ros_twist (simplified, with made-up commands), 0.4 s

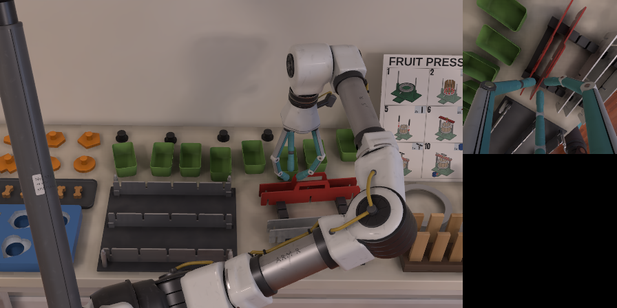R 414 -540 938, 1 2 -100, -97 24 -1, 19, tips 0 -16 199, 14 8 199, -14 8 199. Base. Camera -563 -7 1980, 69 -27 -67, -34 -94 3

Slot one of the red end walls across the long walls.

twist: {linear: {x: -0.021, y: -0.055, z: -0.001}, angular: {x: 0.00, y: 0.00, z: 0.00}}
gripper: {position: 0.019}
thumb: {thumb_x: 0.000, thumb_y: 0.000, thumb_z: 0.000}
index: {index_x: 0.000, index_y: 0.000, index_z: 0.000}
middle: {middle_x: 0.000, middle_y: 0.000, middle_z: 0.000}
cmd_vel: {linear: {x: 0.000, y: 0.000}, angular: {z: 0.000}}
